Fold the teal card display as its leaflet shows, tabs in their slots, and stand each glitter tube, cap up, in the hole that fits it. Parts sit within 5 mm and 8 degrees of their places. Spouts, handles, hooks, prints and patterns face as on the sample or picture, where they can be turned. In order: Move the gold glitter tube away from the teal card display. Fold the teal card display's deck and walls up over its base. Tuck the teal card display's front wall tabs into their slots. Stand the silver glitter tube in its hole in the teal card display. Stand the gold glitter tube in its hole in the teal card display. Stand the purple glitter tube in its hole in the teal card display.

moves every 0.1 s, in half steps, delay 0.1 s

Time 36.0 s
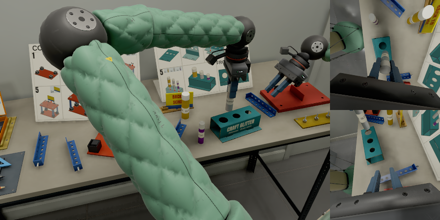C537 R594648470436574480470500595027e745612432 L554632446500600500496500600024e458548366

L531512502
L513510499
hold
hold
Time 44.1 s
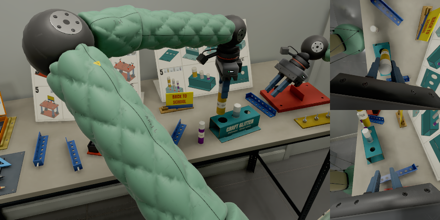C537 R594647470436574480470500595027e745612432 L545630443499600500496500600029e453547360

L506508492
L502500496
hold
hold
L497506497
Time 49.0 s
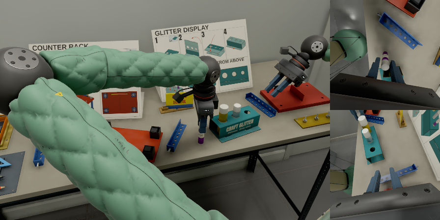C537 R594647470436574480470500595027e745612432 L526654428500600500496500600025e436558349

L499504499500500500497
hold
L500500497500500500497
hold
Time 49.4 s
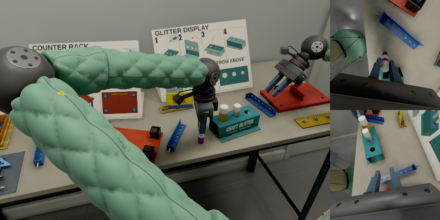C537 R594647470436574480470500595027e745612432 L526655428500600500496500600020e436558350

L500498497500500500497
hold
hold
L497488497
L499478496
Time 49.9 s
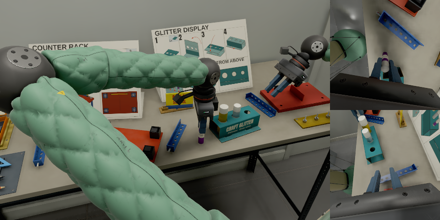C537 R594647470436574480470500595027e745612432 L526655428500600499496501600019e436558350

L507462493
L516448488
L534434481
L550428475e527462500
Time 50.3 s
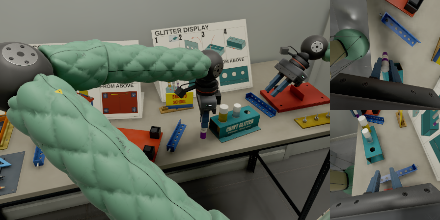C537 R594647470436574480470500595027e745612432 L528647427500600500496500600019e437555348

L567432476e540456512
L579440484
L589456501
L592472520
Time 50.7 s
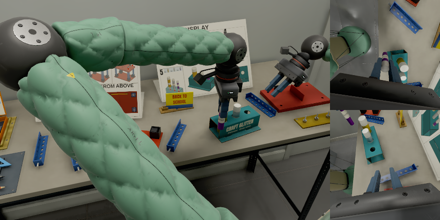C537 R594647470436574480470500595027e745612432 L543634423500600500496500600019e445546349

L592486541501500499500e576486580
L592494555e581494586
L578498567e577506584
L559500576e566518578
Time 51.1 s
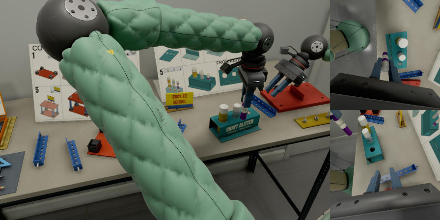C537 R594647470436574480470500595027e745611432 L563631433500600500496500600019e460541362

L535502579
L519508576
L507514556
L502516536
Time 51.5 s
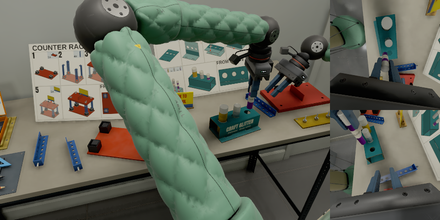C537 R594647470436574480470500595027e745612433 L570633449500600500496500600019e471545375

L499510514
hold
hold
L499506499
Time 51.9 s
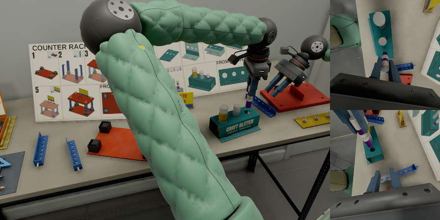C537 R594647470436574480470500595027e745612432 L570635452500600500496500600019e472547378

L499516499
L499526499
L499528499e509516519
L500532497
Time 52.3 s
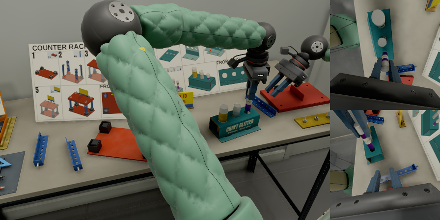C537 R594647470436574480470500595027e745612432 L570639453500600500496500600019e472549379

L499536496
L499548496
L499554499
L499544499
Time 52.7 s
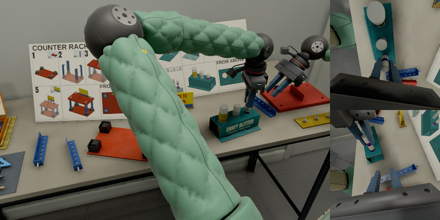C537 R594647470436574480470500595027e745612432 L570649453500600500496500600019e472552382

L499526499
L499510496
hold
L500498497
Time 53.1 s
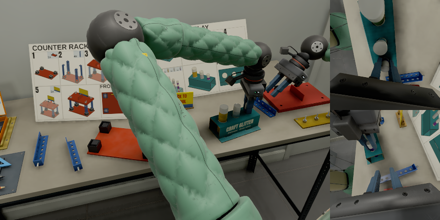C537 R594647470436574480470500595027e745612432 L570654453500600500496500600019e472555384

hold
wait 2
L500498497500500500516
Le509502508
hold
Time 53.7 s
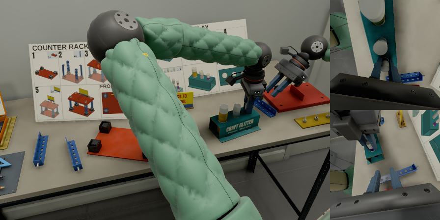C537 R594647470436574480470500595027e745612432 L570654453500600500496500600019e473555384

hold
hold
L497496497
L497494497
L499490499
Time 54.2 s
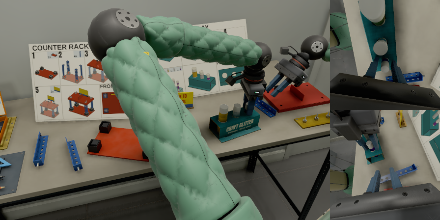C537 R594647470436574480470500595027e745612432 L570654453500600500496500600035e473554384

L500476497
L500458497
L500434497
L499418496
